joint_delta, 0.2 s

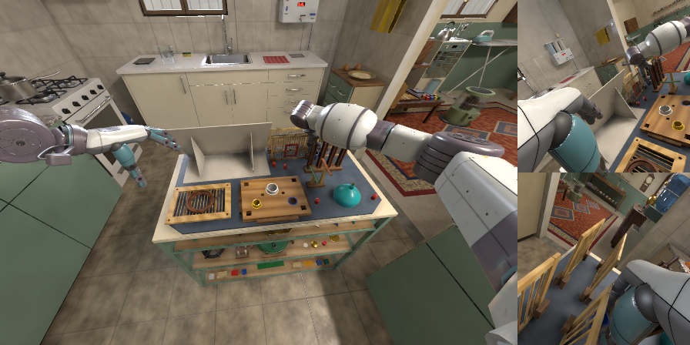R joints 95 47 -78 79 47 -106 125, 801 -461 76, 0 0 -100, -12 -99 0, 13, tips 21 35 153, 23 81 155, 9 54 80. L joints 115 72 -90 122 90 -36 10, 647 181 280, 8 -29 -95, -72 65 -25, 119, tips 21 14 152, 30 -130 154, 6 -130 154. Torso joints 451. Base. Head -14 46. Camera 209 -19 629, 68 -16 -72, -24 -97 0

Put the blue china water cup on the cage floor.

R503502503503501494498487t501513497i502487497m500501499 B500500500
